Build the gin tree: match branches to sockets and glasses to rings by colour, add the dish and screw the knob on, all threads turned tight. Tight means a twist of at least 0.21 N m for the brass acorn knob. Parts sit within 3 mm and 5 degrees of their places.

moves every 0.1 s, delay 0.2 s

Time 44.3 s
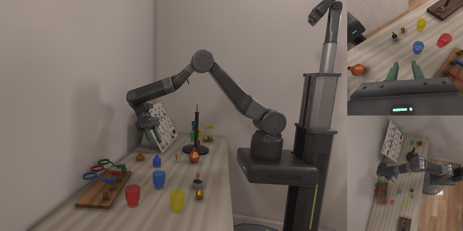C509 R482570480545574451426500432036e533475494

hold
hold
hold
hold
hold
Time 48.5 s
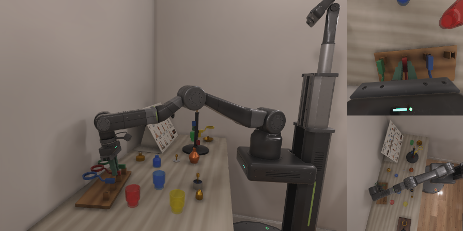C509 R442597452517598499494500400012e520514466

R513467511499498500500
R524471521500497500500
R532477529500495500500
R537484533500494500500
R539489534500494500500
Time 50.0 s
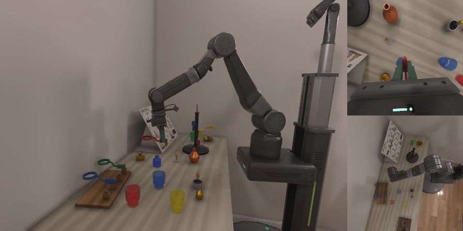C509 R491572496516599504523500403012e553458489

R526482544500493500500
R524481543500493500500
R523480543501492500500
R522480544501492500500
R522479544500493500500
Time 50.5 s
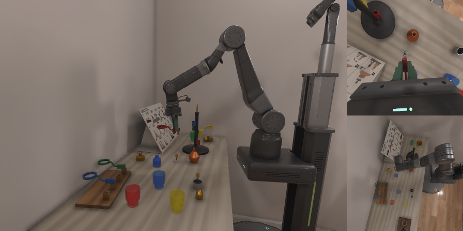C509 R506563520515599505536499407012e567448500

R521479544500493500500
R521479544500493501500
R520481542500494501500
R520485538501495500500
R518493529501496500500
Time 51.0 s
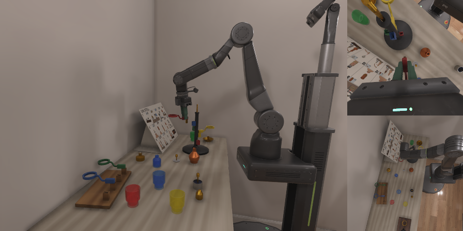C509 R518552544513599506549499413012e580443508

R516500520
R509501510500499500500
R503500502
hold
hold
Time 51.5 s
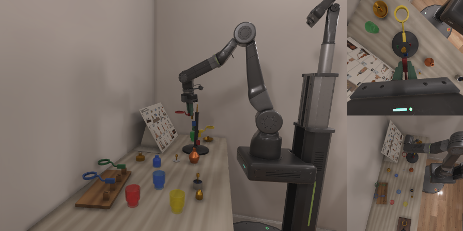C509 R526549556512599507553500415012e585441512

hold
hold
R500499499
hold
hold
R501500499
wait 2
R505502501501499500500
R508505503
R508507502500499500500
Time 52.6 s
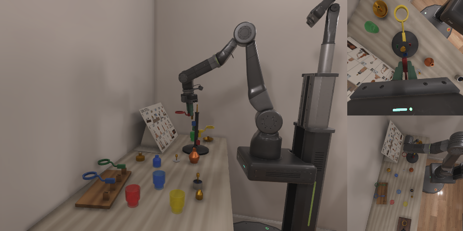C509 R526550555512599507553500415012e585441511

R506508501
R503511501
R501513500
R501513499
R501510499
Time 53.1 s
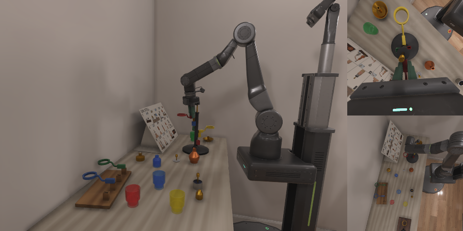C509 R529554556512599508554500416012e585441512

R500505499
hold
hold
R500501499500500500518
hold
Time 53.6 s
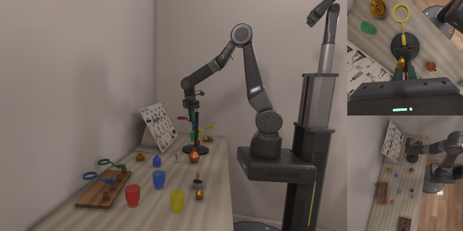C509 R529558557513599508554500416012e582442513

hold
hold
hold
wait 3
R499488498
R497477497500500499506
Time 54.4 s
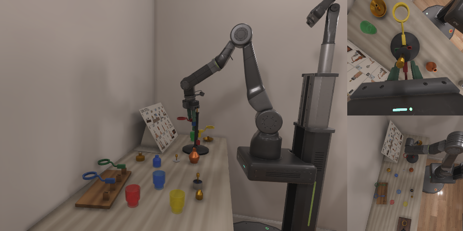C509 R529559556513599508554500416030e582443513

R497471496505500493500
R498473497510500487500
R500484499513500482500
R503494501514500479500
R504499502515500478500
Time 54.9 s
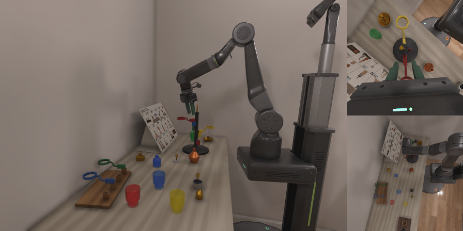C509 R527547555526595517554501416036e583442510

R504499501515500479500
R503499501512500483500
R503498501508500488500
R502498501504500494500
R502499500
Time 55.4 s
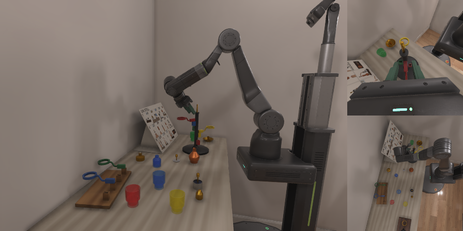C509 R528546556558572538554500416036e566449509

hold
hold
R503512502
R505523504
R505525504
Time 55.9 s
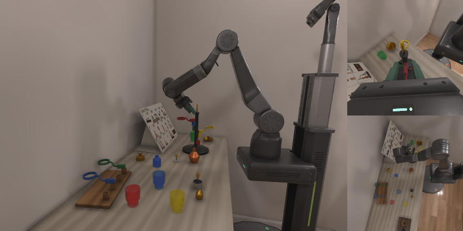C509 R529546556560570539554500416036e563451508

R505522502500500500500
R504513501
hold
hold
R501499499500500500464
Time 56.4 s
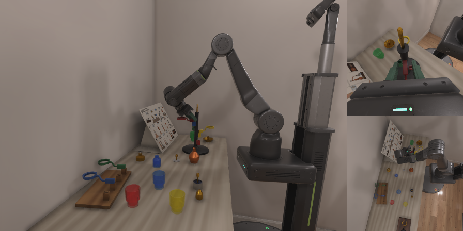C509 R531557558561569539554500416036e558454510

hold
hold
hold
hold
hold
hold
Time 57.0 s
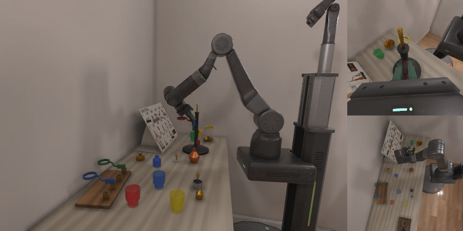C509 R531557558561569539554500416012e558454510

hold
R501486499
R499474498500498500500
R489482490500491500500
R478499481500484500500
R472518476500479500500
R472530476500477501500
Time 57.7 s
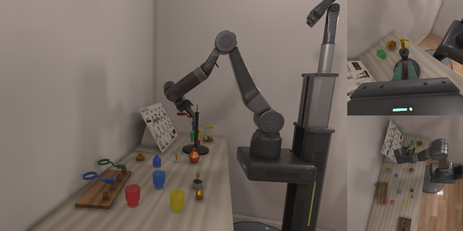C509 R529550556558570542559500419012e562452508

R475535479499474501500
R482536484499471501500
R495532494499470501500
R508527504499469501500
R520520511499469501500
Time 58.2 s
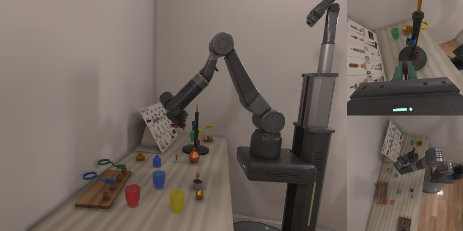C509 R514566545533569564589500455012e554456498

R527514513499470501500
R530508511499473500500
R530504509499475500500
R527502507499477500500
R526501506499479500500
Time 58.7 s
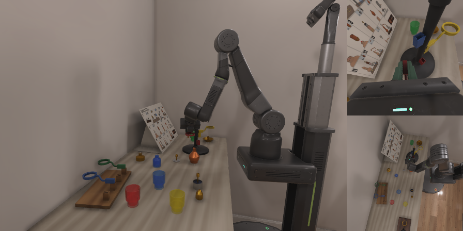C509 R524576549493570571600500509012e562451503

R524500506499480500500
R520502507499482500500
R512506510500485500500
R505507509500490500500
R501504505
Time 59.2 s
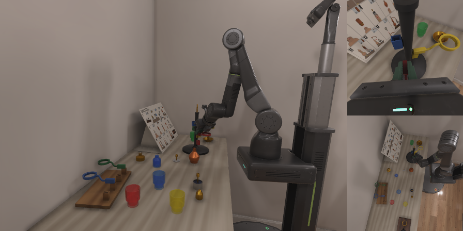C509 R538577552467571562589500546012e575446520

hold
hold
hold
R499503501
R498508503501500500500
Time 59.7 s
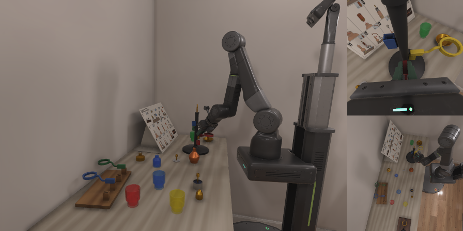C509 R540579555462571559584500554012e577447528

R499512502
R500514500
R500513499
R500512499
R500506499
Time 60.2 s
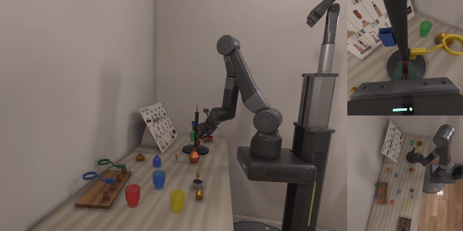C509 R539584556462571560584500554012e570452533

hold
hold
R500500499500500500518
hold
hold
hold
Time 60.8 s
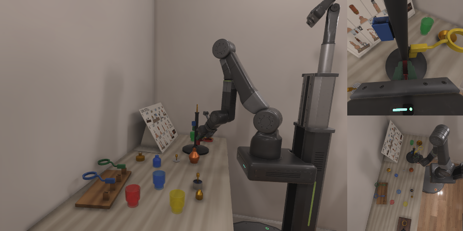C509 R539587556462571560584499554012e566455535

hold
hold
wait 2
R502486497
R502474493500501500506
R495475485500506500500
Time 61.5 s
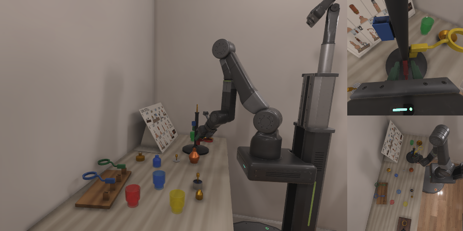C509 R539587556462571560584500554030e566455535

R485484478501512500500
R479492474501515500500
R478499473501517501500
R477504473501519501500
R474508470501521500500
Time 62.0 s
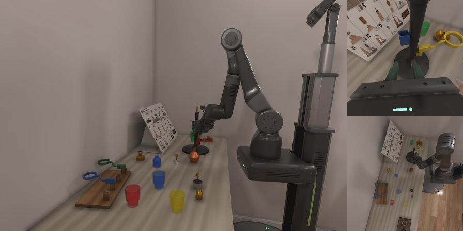C509 R533577547471570565591499541036e570448512

R471509466501523500500
R470510463500524500500
R471509462498524500500
R471508461497524500500
R471507460497523500500
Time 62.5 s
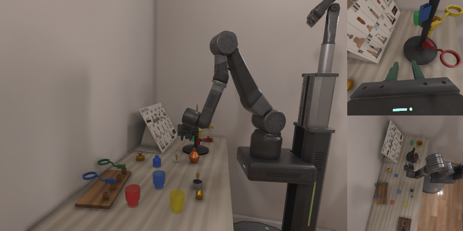C509 R517581530499569572600500502036e554458488

R471506459496522501500
R471504458495522502500
R470502458494522503500
R469502457494522504500
R469502457493521504500
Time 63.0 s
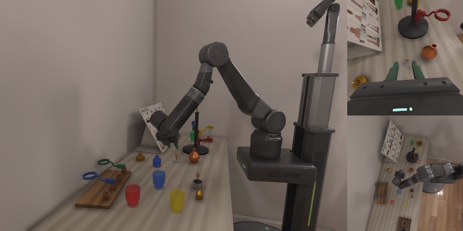C509 R500585508527574561591500460036e542471476

R469501457493521505500
R468500457493521507500
R468500456493521508500
R467500456492520509500
R466500457493520511500
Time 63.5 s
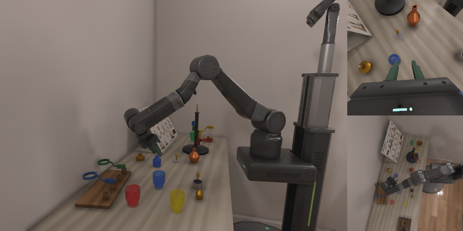C509 R481586484541583537568500426036e533484471

R466500457493520512500
R466499457494520513500
R465498457495520514500
R464498457495520515500
R464499459496520515500
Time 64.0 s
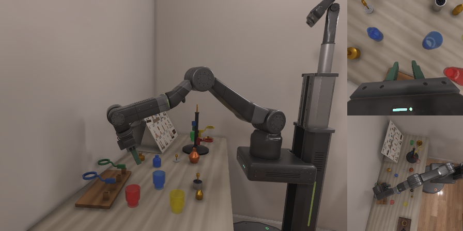C509 R463587462534593514539500408036e527496467

R464498460497520515500
R470498467498517513500
R478498477499512510500
R488498488500507506500
R496498497
